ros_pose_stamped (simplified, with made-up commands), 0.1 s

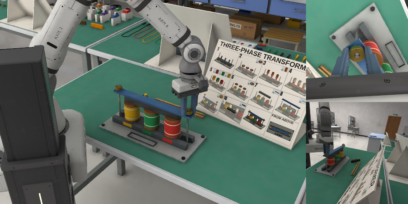R 14 -483 954, 0 0 -100, -27 96 0, 27. Base. Camera -971 -178 1620, 84 -16 -52, -18 -98 0
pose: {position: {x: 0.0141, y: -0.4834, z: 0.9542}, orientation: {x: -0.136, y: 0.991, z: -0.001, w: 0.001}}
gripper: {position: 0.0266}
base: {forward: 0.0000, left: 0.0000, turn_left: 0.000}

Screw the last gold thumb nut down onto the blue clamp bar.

pose: {position: {x: 0.0131, y: -0.4833, z: 0.9540}, orientation: {x: 0.141, y: 0.990, z: -0.001, w: 0.000}}
gripper: {position: 0.0166}
base: {forward: -0.0001, left: -0.0001, turn_left: 0.000}
